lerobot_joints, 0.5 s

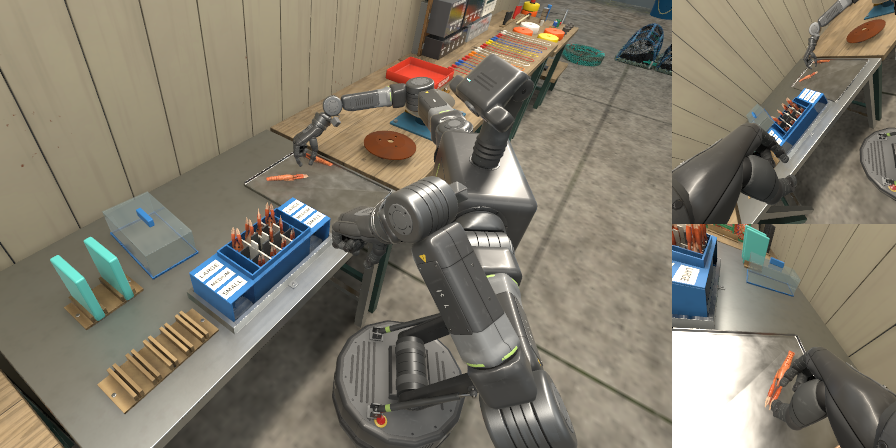R joints 76 80 -86 91 111 -46 -19, 462 -416 926, -7 19 -98, 92 38 1, 11, tips 15 28 124, 15 65 125, 7 44 74, -10 40 66, -21 39 59. L joints -5 95 57 121 128 -91 -3, 260 301 1237, 0 0 -100, -65 76 0, 9, tips 15 -30 124, 16 -65 126, 6 -43 74, -10 -40 66, -21 -40 59. Torso joints 312. Base. Camera 300 783 1753, 2 -73 -68, -99 -9 7
{"right_j1.pos": 75.8, "right_j2.pos": 80.2, "right_j3.pos": -85.7, "right_j4.pos": 90.7, "right_j5.pos": 110.8, "right_j6.pos": -45.6, "right_j7.pos": -19.4, "right_grip.pos": 12, "right_thumb_x.pos": 14.7, "right_thumb_y.pos": 28.4, "right_thumb_z.pos": 124.0, "right_index_x.pos": 15.1, "right_index_y.pos": 65.2, "right_index_z.pos": 125.2, "right_middle_x.pos": 6.6, "right_middle_y.pos": 43.6, "right_middle_z.pos": 73.8, "right_ring_x.pos": -9.9, "right_ring_y.pos": 40.4, "right_ring_z.pos": 66.0, "right_little_x.pos": -21.4, "right_little_y.pos": 39.3, "right_little_z.pos": 59.5, "left_j1.pos": -4.8, "left_j2.pos": 95.3, "left_j3.pos": 56.6, "left_j4.pos": 120.6, "left_j5.pos": 128.5, "left_j6.pos": -90.9, "left_j7.pos": -2.5, "left_grip.pos": 10, "left_thumb_x.pos": 14.9, "left_thumb_y.pos": -29.6, "left_thumb_z.pos": 124.3, "left_index_x.pos": 15.5, "left_index_y.pos": -64.6, "left_index_z.pos": 125.8, "left_middle_x.pos": 6.4, "left_middle_y.pos": -43.3, "left_middle_z.pos": 74.3, "left_ring_x.pos": -9.7, "left_ring_y.pos": -39.9, "left_ring_z.pos": 66.0, "left_little_x.pos": -21.4, "left_little_y.pos": -39.5, "left_little_z.pos": 59.1, "t1.pos": 311.9, "forward.pos": 0.0, "left.pos": 0.0, "turn_left.pos": 0.0}

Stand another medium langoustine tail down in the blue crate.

{"right_j1.pos": 74.7, "right_j2.pos": 84.8, "right_j3.pos": -87.3, "right_j4.pos": 99.0, "right_j5.pos": 95.4, "right_j6.pos": -36.0, "right_j7.pos": 14.7, "right_grip.pos": 11, "right_thumb_x.pos": 14.6, "right_thumb_y.pos": 28.1, "right_thumb_z.pos": 124.0, "right_index_x.pos": 15.3, "right_index_y.pos": 64.5, "right_index_z.pos": 124.9, "right_middle_x.pos": 6.7, "right_middle_y.pos": 43.5, "right_middle_z.pos": 73.2, "right_ring_x.pos": -10.0, "right_ring_y.pos": 40.4, "right_ring_z.pos": 66.1, "right_little_x.pos": -21.4, "right_little_y.pos": 38.9, "right_little_z.pos": 58.7, "left_j1.pos": -4.8, "left_j2.pos": 95.3, "left_j3.pos": 56.6, "left_j4.pos": 120.6, "left_j5.pos": 128.4, "left_j6.pos": -90.9, "left_j7.pos": -2.5, "left_grip.pos": 10, "left_thumb_x.pos": 14.8, "left_thumb_y.pos": -29.6, "left_thumb_z.pos": 124.3, "left_index_x.pos": 16.1, "left_index_y.pos": -64.8, "left_index_z.pos": 125.8, "left_middle_x.pos": 6.3, "left_middle_y.pos": -43.3, "left_middle_z.pos": 74.5, "left_ring_x.pos": -9.8, "left_ring_y.pos": -40.6, "left_ring_z.pos": 65.5, "left_little_x.pos": -21.2, "left_little_y.pos": -39.5, "left_little_z.pos": 58.5, "t1.pos": 311.9, "forward.pos": 0.0, "left.pos": -0.1, "turn_left.pos": 0.0}
